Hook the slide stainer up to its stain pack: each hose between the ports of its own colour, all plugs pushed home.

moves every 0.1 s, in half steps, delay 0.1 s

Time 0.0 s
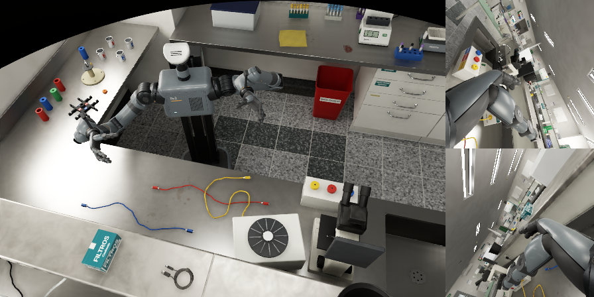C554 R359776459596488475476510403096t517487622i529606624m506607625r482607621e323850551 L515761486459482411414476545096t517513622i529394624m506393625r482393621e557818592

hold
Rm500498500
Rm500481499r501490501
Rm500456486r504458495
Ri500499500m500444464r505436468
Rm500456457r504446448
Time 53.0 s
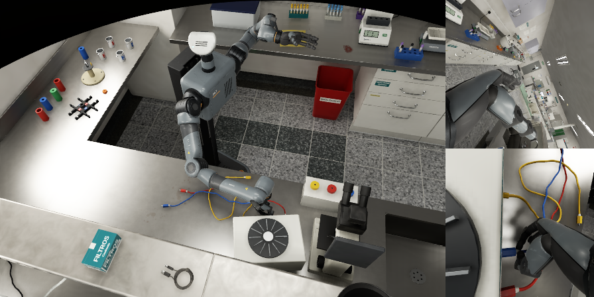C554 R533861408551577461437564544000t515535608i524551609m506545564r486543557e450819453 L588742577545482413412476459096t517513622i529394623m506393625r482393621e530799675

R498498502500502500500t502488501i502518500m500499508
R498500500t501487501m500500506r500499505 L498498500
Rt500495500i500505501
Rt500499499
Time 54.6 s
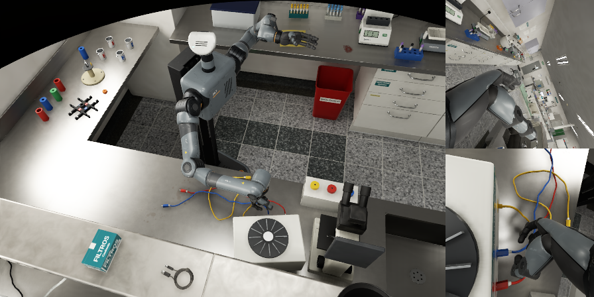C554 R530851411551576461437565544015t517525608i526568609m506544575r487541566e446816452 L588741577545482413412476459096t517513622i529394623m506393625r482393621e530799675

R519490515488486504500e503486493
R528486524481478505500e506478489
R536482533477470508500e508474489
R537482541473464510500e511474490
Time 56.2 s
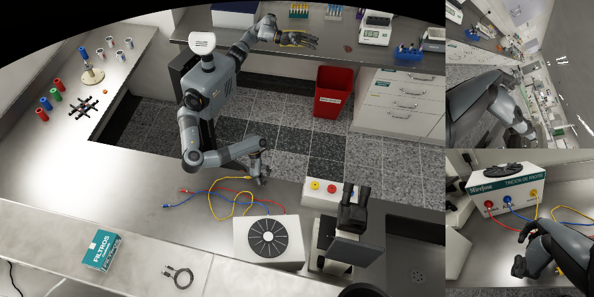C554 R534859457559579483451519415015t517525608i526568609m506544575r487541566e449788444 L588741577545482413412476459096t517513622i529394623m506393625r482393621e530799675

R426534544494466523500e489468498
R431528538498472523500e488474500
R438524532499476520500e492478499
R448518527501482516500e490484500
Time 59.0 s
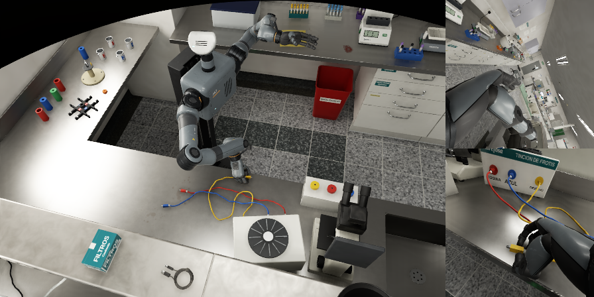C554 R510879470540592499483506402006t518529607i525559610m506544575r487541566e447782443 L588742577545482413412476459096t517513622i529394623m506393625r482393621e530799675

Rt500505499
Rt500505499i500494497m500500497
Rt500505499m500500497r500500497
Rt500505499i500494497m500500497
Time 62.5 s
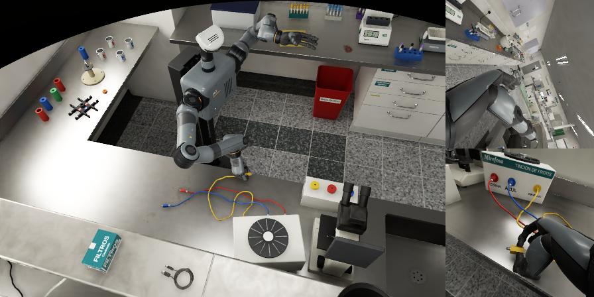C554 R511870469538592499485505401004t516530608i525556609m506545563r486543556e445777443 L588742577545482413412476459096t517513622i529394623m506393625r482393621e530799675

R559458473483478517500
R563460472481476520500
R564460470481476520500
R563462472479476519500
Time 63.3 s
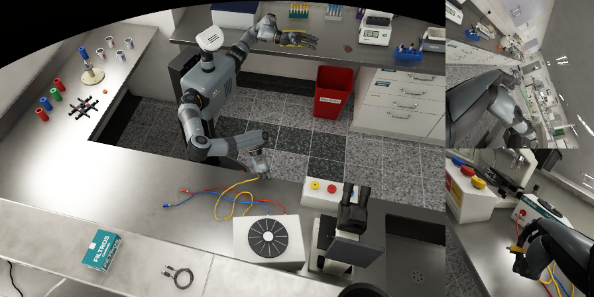C554 R536854456515597481521478405004t517530608i525556609m506545563r486543556e460767446 L588742577545482413412476459096t517513622i529394623m506393625r482393621e530799675

R560468475476480519500
R559470476476480519500
R558472478475482520500
R556472479475482520500
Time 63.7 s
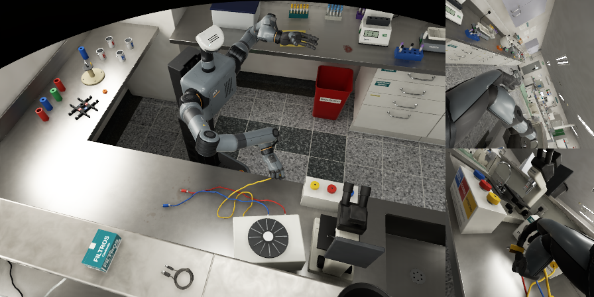C554 R549847450504594466539467414004t518530607i525557609m506545563r486543556e470764450 L588742577545482413412476459096t517513622i529394623m506393625r482393621e530799675

R556472479476482522500
R553474479476482522500
R553474479475482520500
R553476479475484520500t501508497
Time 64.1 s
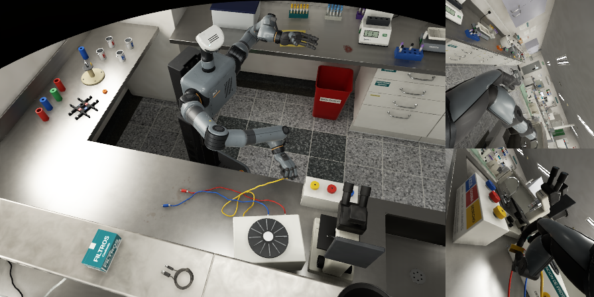C554 R560841445495586449556460427004t519531607i525557609m506545563r486543556e479762455 L588742577545482413412476459096t517513622i529394623m506393625r482393621e530799675

R552476481475486520500
R553478482476484522500
R552480483476484522500
R551480482475486523500t501509497i499492496
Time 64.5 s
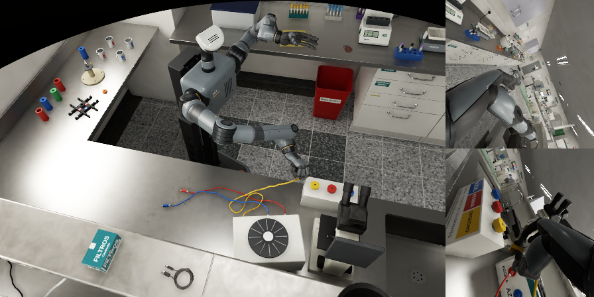C554 R572836440489574434570459442003t519531607i525556609m506545563r486543556e488762461 L588742577545482413412476459096t517513622i529394623m506393625r482393621e530799675

R549480484475486523500t501511496i499491495
R548482485475486523500t501509497i499492496
R548486485475486523500t501510495i499490494
R544490489479488522500t502512494i499489493
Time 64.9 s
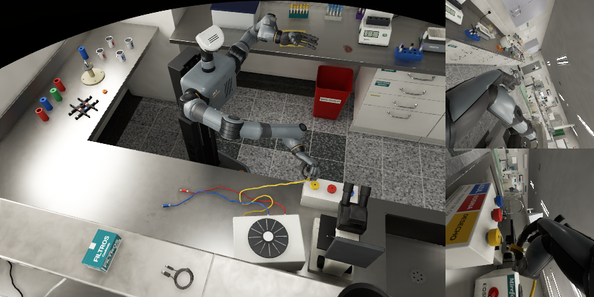C554 R583831436484558420582463457003t519531607i525557610m506545563r486543556e496763468 L588742577545482413412476459096t517513622i529394623m506393625r482393621e530799675

R538494492481490520500t501510495i499490494
R527502498485492516500t501509496i499491495
R517508503490494510500t501507497i499492496
R509506503496496504500
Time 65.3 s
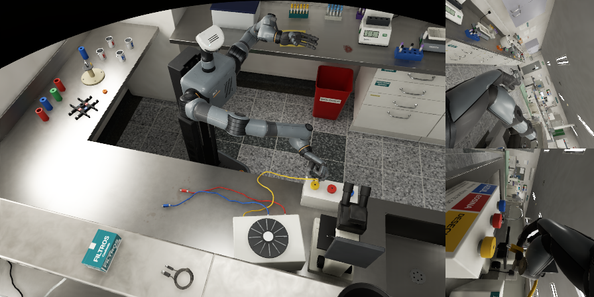C554 R591830434483543411591471469003t518531607i525557610m506545563r486543556e502767474 L588742577545482413412476459096t517513622i529394623m506393625r482393621e530799675

hold
hold
hold
hold
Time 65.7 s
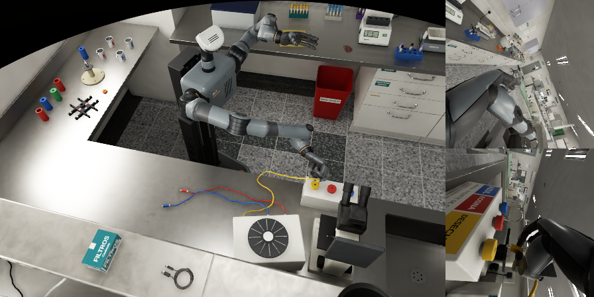C554 R592830434484541410591472470003t519531607i525556610m506545563r486543556e503767475 L588742577545482413412476459096t517513622i529394623m506393625r482393621e530799675

R500504500496500504500
R499506501489500509500
R499508501487500510500e513502521
R499506501487500510500e517504522
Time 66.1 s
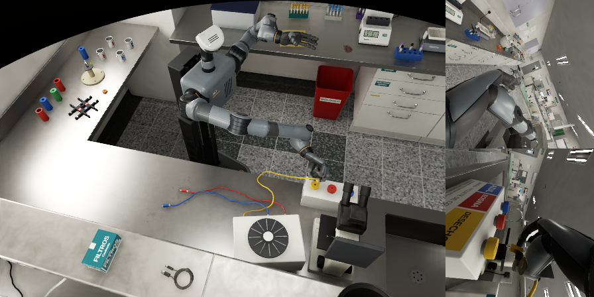C554 R592831434482536409592474472003t519531607i525556610m506545563r486543556e503768476 L588742577545482413412476459096t517513622i529394623m506393625r482393621e530799675

R500506503487500510500t501508497i499492495
R499508501487500510500t501507497
R497508500487500510500
R497508500489500512500
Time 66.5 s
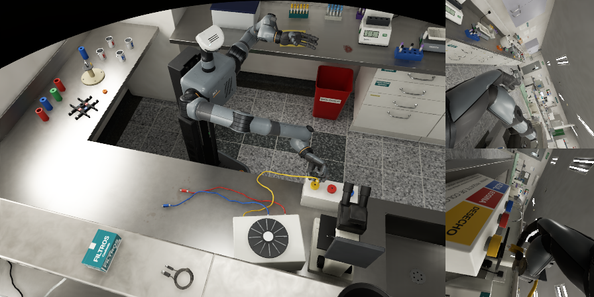C554 R592832435480526406594479474003t519531607i525556610m506545563r486543556e506770480 L588742577545482413412476459096t517513622i529394623m506393625r482393621e530799675

R499508501490500510500
R499506501490500507500
hold
R499500499499500501500
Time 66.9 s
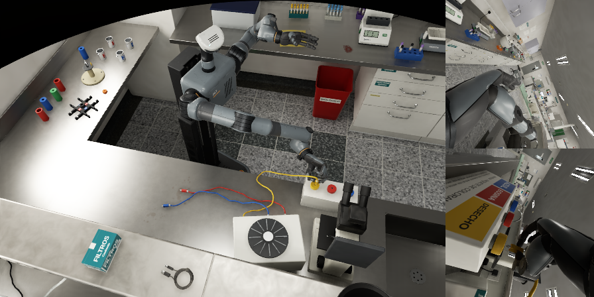C554 R591833435478517404595483475003t518531607i525556610m506545563r486543556e508772482 L588742577545482413412476459096t517513622i529394623m506393625r482393621e530799675

hold
hold
R500502500
R500506500
R500508500
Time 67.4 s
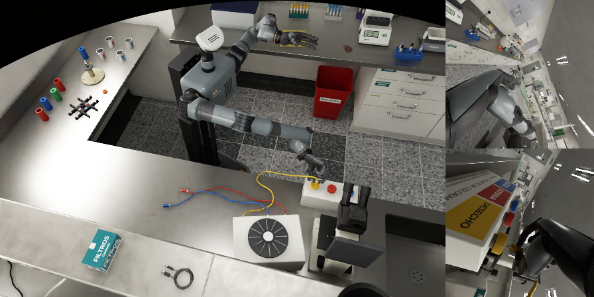C554 R591834435478517404595483475003t518531607i525556610m506545563r486543556e508772482 L588742577545482413412476459096t517513622i529394623m506393625r482393621e530799675

R500508500
R499506501
R499506501
R499510501
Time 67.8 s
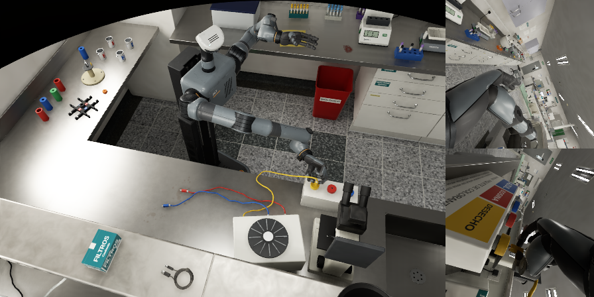C554 R591835435478517404595483475003t518531607i525556610m506545563r486543556e508774482 L588742577545482413412476459096t517513622i529394623m506393625r482393621e530799675

R500512503501500501500t501509497i499491494
R500512503507500501500t502510496i499489493
R499510501513500498500t503512495i499488492
R499510501515500495500t504514494i499486490
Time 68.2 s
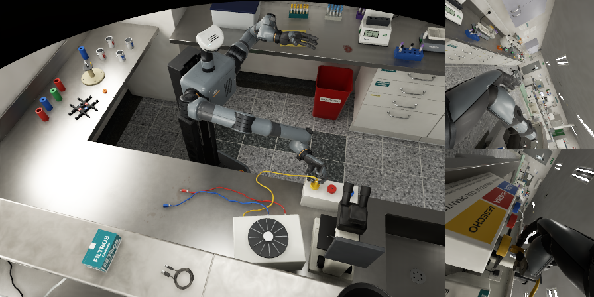C554 R591836435478520405595483475003t516531607i525556610m506545563r486543556e508773482 L588742577545482413412476459096t517513622i529394623m506393625r482393621e530799675

R497512503514498497500t504515493i499485489
R499514504511498500500t505516493i499484489
R499518504
hold
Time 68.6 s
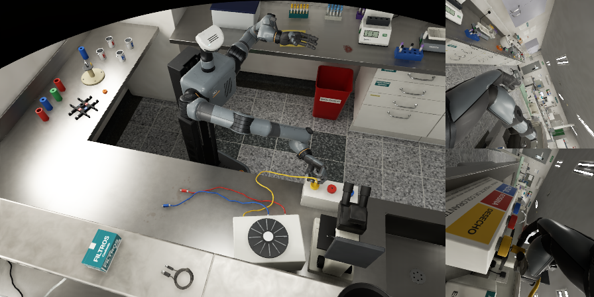C554 R591837435479528406595483474002t516532607i525557610m506545563r486543556e507772480 L588741577545482413412476459096t517513622i529394623m506393625r482393621e530799675

hold
hold
R499518507496500501500t506516492i499482487
R499522510490500499500t506517491
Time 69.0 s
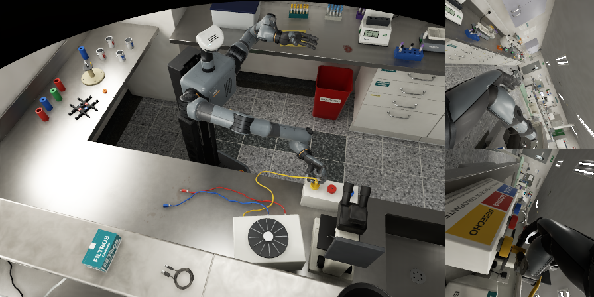C554 R591837435479528406595483474002t515533607i525557610m506545563r486543556e507772480 L588742577545482413412476459096t517513622i529394623m506393625r482393621e530799675

R499526510i499482486
R499524507t507517491
R497520506
hold
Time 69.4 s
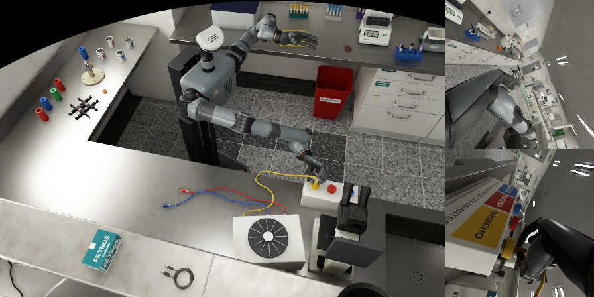C554 R591839436479523405595480474002t515533607i525557610m506545563r486543556e508775482 L588742577545482413412476459096t517513622i529394623m506393625r482393621e530799675

hold
R499512504t504509496i499490494
R497508503501500501500t500499500i500499500
R499504501i500501500
R500500500500500500500
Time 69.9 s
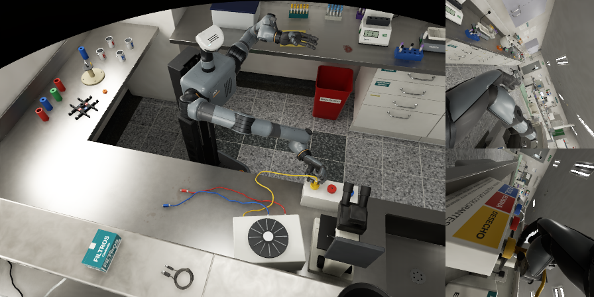C554 R591839436479524405595480474003t515532607i525557610m506545563r486543556e508775482 L588742577545482413412476459096t517513622i529394623m506393625r482393621e530799675

R501496499t500499500
Rt500499500i500502500
Rt501493500i501509500m500499503r500499503
Rt502491501i501509499m500500506r500498506
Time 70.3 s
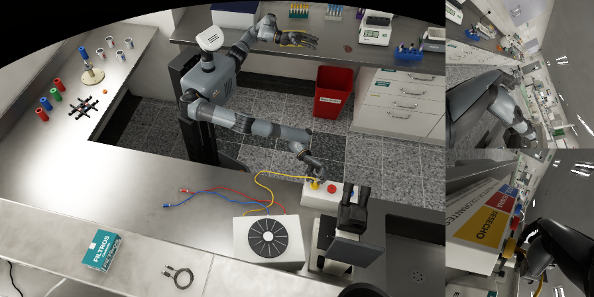C554 R591839436479524405595480474005t515530607i525559610m506545563r486543556e508775482 L588741577545482413412476459096t517513622i529394623m506393625r482393621e530799675

Rt503491501m500500507r500498508
Rt502498500m500500506
Rt501503500m500500505r500499505
R499498499m500499504
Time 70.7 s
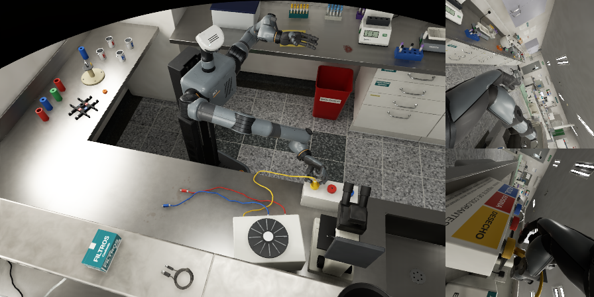C554 R591839436479524405595480474016t517523608i526567609m506544571r487540565e508775482 L588742577545482413412476459096t517513622i529394623m506393625r482393621e530799675

R500492497501500490500m500499503r500500502
R500484494504500479500
R500478494504500473500m500500501
R500478494502500474500
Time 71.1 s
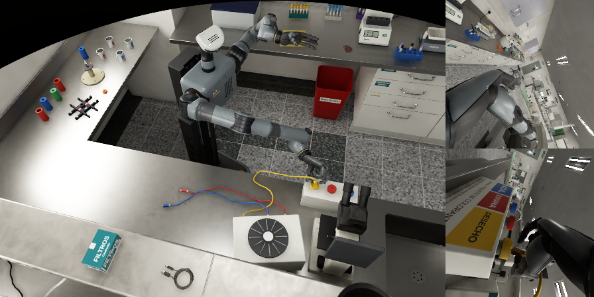C554 R591837435482527406592471474014t517525608i526567609m506544574r487540567e508774481 L588742577545482413412476459096t517513622i529394623m506393625r482393621e530799675

R500480494502500474500t500501499e500488500
R500482494504500476500e503484506
R500488497503500486500t500502499e503488506
Re501494504
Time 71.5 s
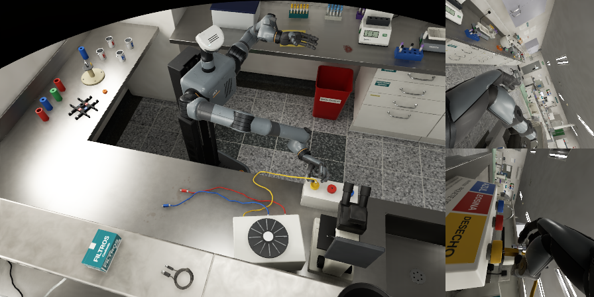C554 R592832434487532406585455473014t517525608i526567609m506544575r487540567e507770481 L588741577545482413412476459096t517513622i529394623m506393625r482393621e530799675

hold
hold
R498500493
R497498489t500501500i500497500
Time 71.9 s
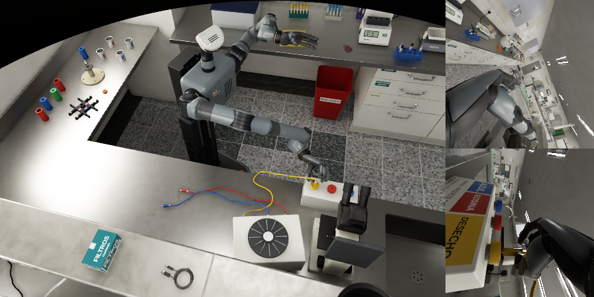C554 R591833434487532406585455473013t517526607i526567609m506544575r487540567e507769481 L588742577545482413412476459096t517513622i529394623m506393625r482393621e530799675

Rt500499500i499495500
Rt500499500
Ri499495500
Ri499495500
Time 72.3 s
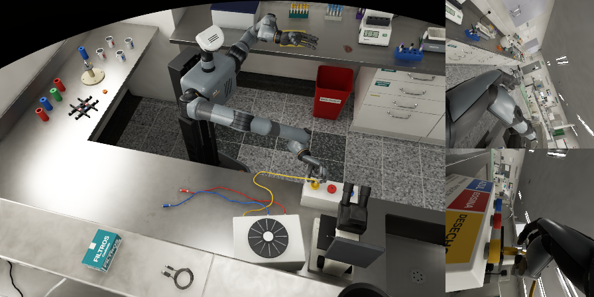C554 R591832433487532406585455473011t517525607i525562609m506544575r487540567e507769481 L588742577545482413412476459096t517513622i529394623m506393625r482393621e530799675

Ri499495500
Ri499495500
Ri499495500
Ri499495500
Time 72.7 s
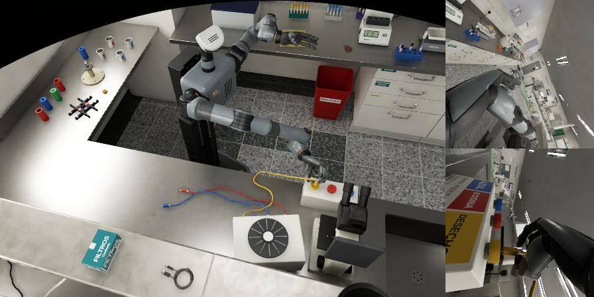C554 R591832433487532406585455473008t517525607i525556609m506544575r487540567e507769481 L588742577545482413412476459096t517513622i529394623m506393625r482393621e530799675

hold
Rt501504499i500497497m500500499r500500499
Rt501510497i499493494m500500497r500500497
Rt502516495i499489491
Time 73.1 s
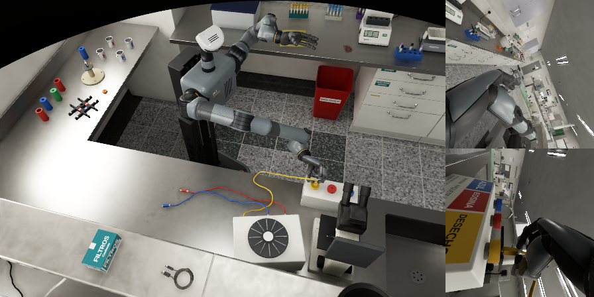C554 R591832433487532406585455473004t517527607i524552608m506544574r487540566e507769481 L588742577545482413412476459096t517513622i529394623m506393625r482393621e530799675

Rt502514495i499489493m500500497r500500497
Rt503514495i499488493m500500497r500500497
R503504506t502510497i499491496m500500497r500500497
R504506513t502508498i499492497m500500497r500500497
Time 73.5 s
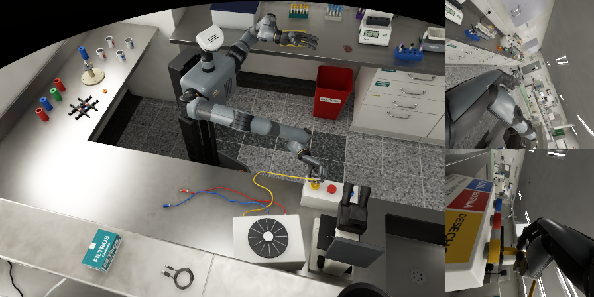C554 R591832433487532406585455473000t516532606i524549607m506544570r487540562e507769481 L588741577545482413412476459096t517513622i529394623m506393625r482393621e530799675

R503508511t502510496i499490494m500500497r500500497
R502512507t503513495i499488492m500500497
R500516503501500501500t504515493i499486490m500500497r500501497
R499520504t504516493i499485489m500500497
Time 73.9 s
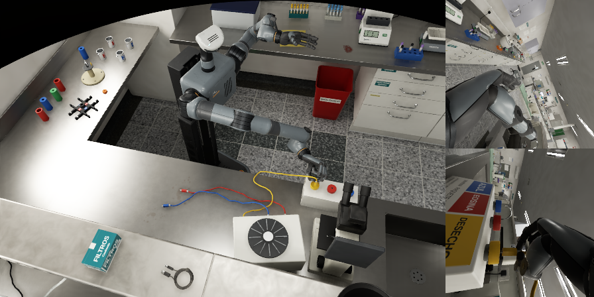C554 R591832435487532406585455473000t516533607i524549608m506544567r487540559e507770482 L587741577545482413412476459096t517513622i529394623m506393625r482393621e530799675

Rt504517492i499484488
R500520503m500501498r500501499
Rt504517491i499483487r500502499
hold
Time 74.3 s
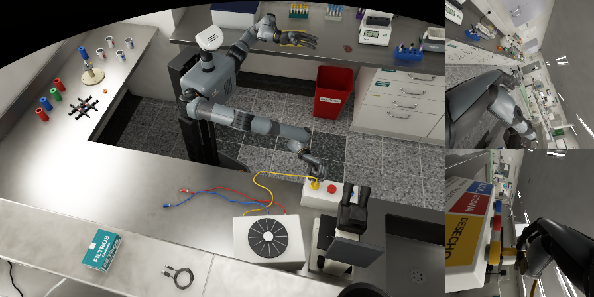C554 R591832435487532406585455473000t515534608i524550609m506545564r487542557e507770482 L587741577545482413412476459096t517513622i529394623m506393625r482393621e530799675

R499520501501498504500
R500524503497498509500
R502528507496500513500
R502532507497500511500
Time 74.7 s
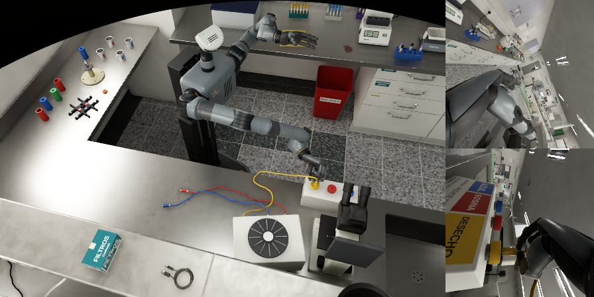C554 R592832435487529405586456475000t515534608i524550609m506545563r486543556e508770482 L587741577545482413412476459096t517513622i529394623m506393625r482393621e530799675

R499536504
R497540503
R496544504504498504500
hold
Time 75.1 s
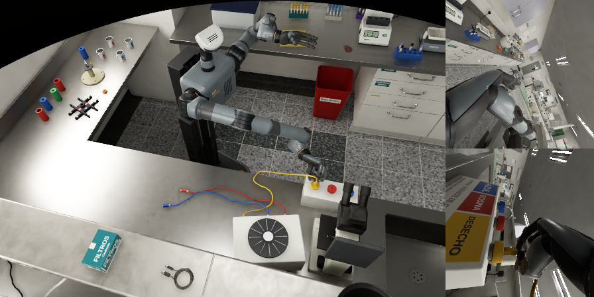C554 R592834435486527405587458475000t515535608i524550609m506545563r486543556e509772483 L587741578545482413412476459096t517513622i529394623m506393625r482393621e530799675

R497536503
hold
hold
hold
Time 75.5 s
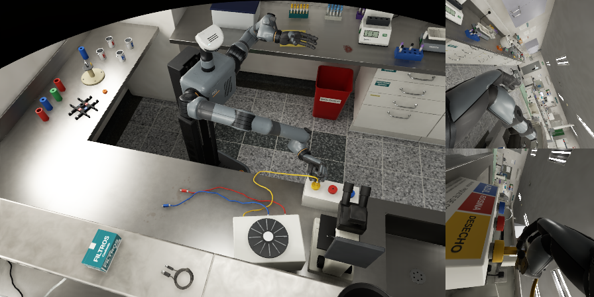C554 R592834435487527405587457476000t515536608i524552610m506545563r486543556e509772483 L587741578545482413412476459096t517513622i529394623m506393625r482393621e530799675

hold
R492536506
hold
hold
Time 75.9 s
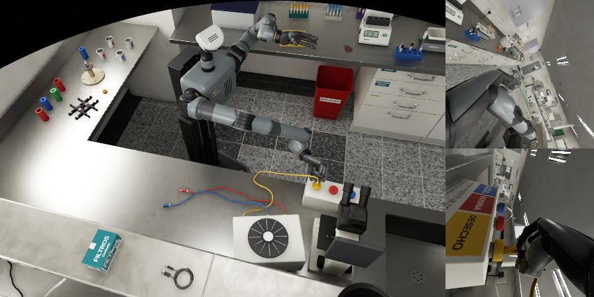C554 R593834435487527405587457476000t515537607i524553610m506545563r486543556e509772483 L588742578545482413412476459096t517513622i529394623m506393625r482393621e530799675

hold
R490536504504500507500
hold
Rt505513492i498478484
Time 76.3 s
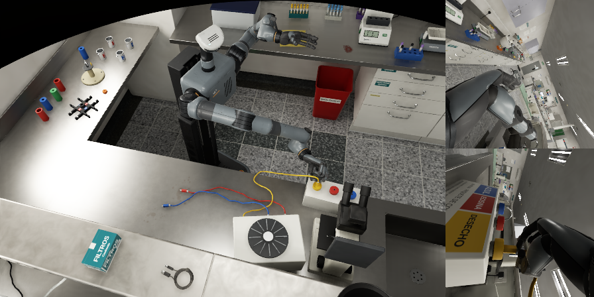C554 R593834435487527405587457476000t515538607i524554611m506545563r486543556e509772483 L588742578545482413412476459096t517513622i529394623m506393625r482393621e530799675

hold
hold
R487538504503500503500
R485540505501498501500
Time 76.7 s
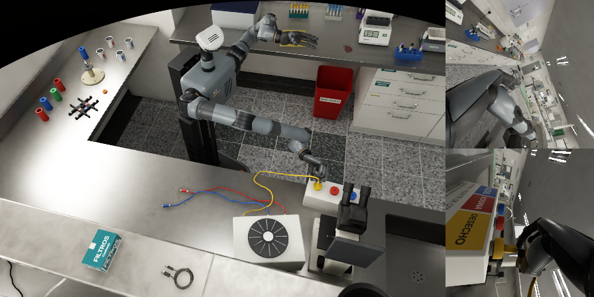C554 R593834435487527405587457476000t515539607i525555611m506545563r486543556e509772483 L588742578545482413412476459096t517513622i529394623m506393625r482393621e530799675

R485542505503498503500
R485544505
hold
Rt502504497i498475481
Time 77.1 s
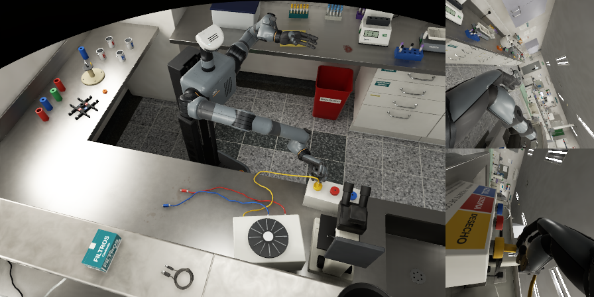C554 R592834435488526404586454477000t517546602i525556613m506545563r486543556e509773484 L588741578545482413412476459096t517513622i529394623m506393625r482393621e530799675

Rt502504498
hold
hold
hold
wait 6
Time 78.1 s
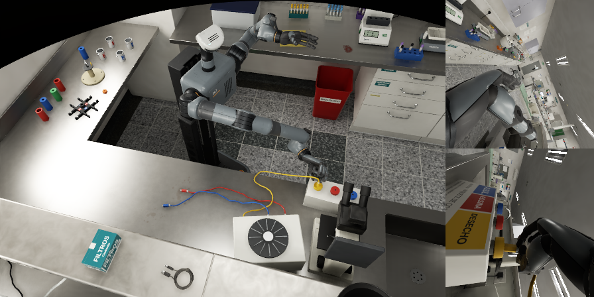C554 R593834436488526404586454477000t518546602i525557613m506545563r486543556e509773484 L588742578545482413412476459096t517513622i529394623m506393625r482393621e530799675

hold
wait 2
R475544500504500493500
R466546501504500482500
R469548498504500487500
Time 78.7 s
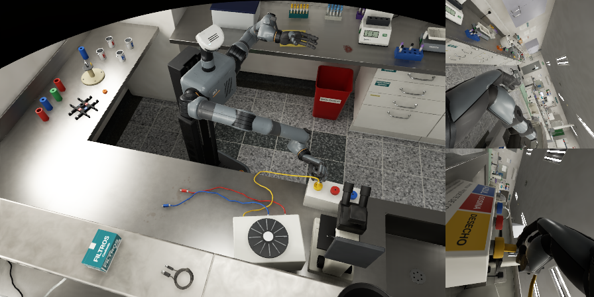C554 R592834436489526404584451477000t518546602i525557613m506545563r486543556e509773483 L588742578545482413412476459096t517513622i529394623m506393625r482393621e530799675

R477548498
hold
hold
hold
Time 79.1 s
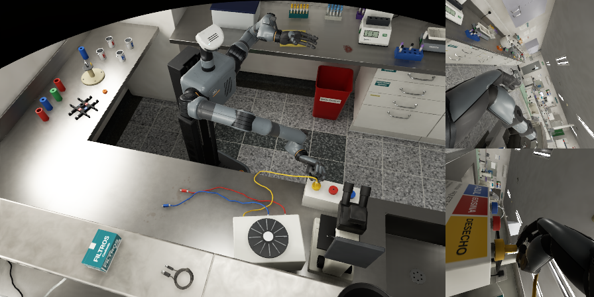C554 R590834436492526404579443478000t518547602i525558613m506545563r486543556e509774483 L588741578545482413412476459096t517513622i529394623m506393625r482393621e530799675

hold
hold
hold
hold
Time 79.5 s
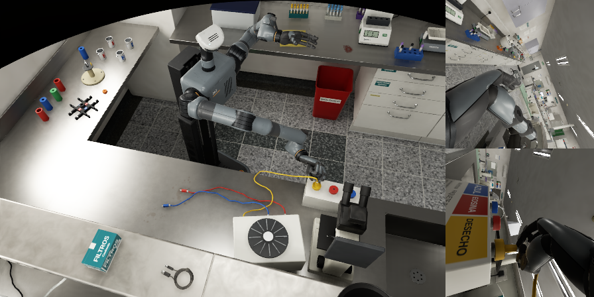C554 R591834436492526404579443478000t518548602i525558613m506545563r486543556e509774483 L588742578545482413412476459096t517513622i529394623m506393625r482393621e530799675

hold
hold
hold
hold
